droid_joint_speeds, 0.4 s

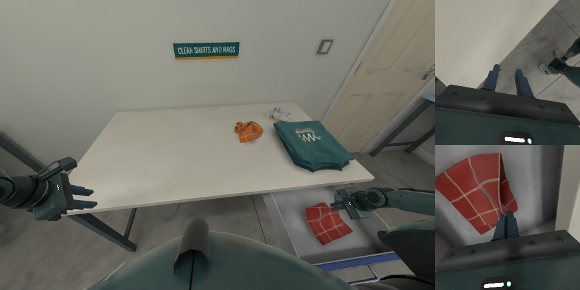R joints 51 82 -104 81 98 -20 -96, 334 -563 741, 29 0 -96, 96 -1 29, 3. L joints 76 94 -91 128 78 -55 -24, 368 352 961, 34 -18 -93, -83 -52 -21, 34. Torso joints 447. Base. Head -7 43. Camera 112 -10 1380, 73 -9 -68, -12 -99 0

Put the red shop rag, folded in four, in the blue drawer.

[0.15, 0.42, 0.17, 0.56, -0.50, -0.34, 0.43, 0.95, 0.00, 0.00, 0.00, 0.00, 0.00, 0.00, 0.00, 0.69, 0.000, 0.000, 0.000, 0.000, 0.00, 0.00]
